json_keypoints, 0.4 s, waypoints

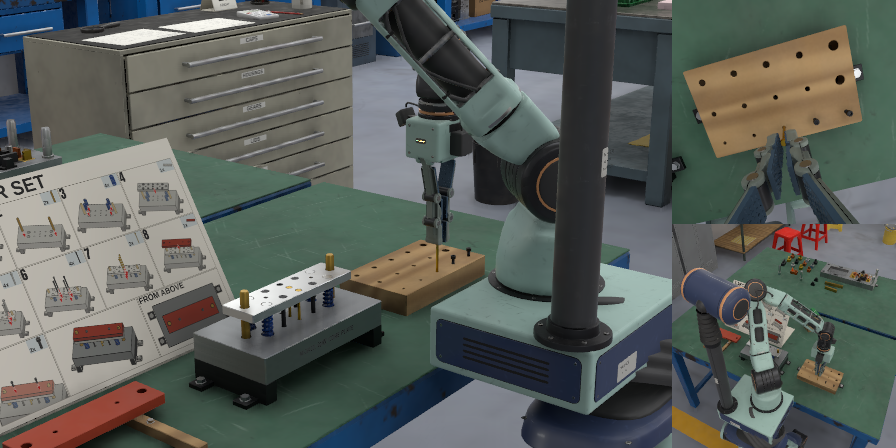R 302 -150 923, 0 0 -100, 0 -100 0, 6. Base. Camera -624 1220 1484, 60 -73 -32, -77 -63 -1
{"arm": {"points": [302.2, -149.7, 1043.0, 302.0, -136.8, 923.0, 302.0, -163.0, 923.0]}, "base": [0.0, 0.0, 0.000]}

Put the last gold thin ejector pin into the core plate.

{"arm": {"points": [303.4, -139.5, 1104.1, 303.3, -129.5, 984.1, 303.2, -149.9, 984.1]}, "base": [0.1, 0.2, 0.000]}
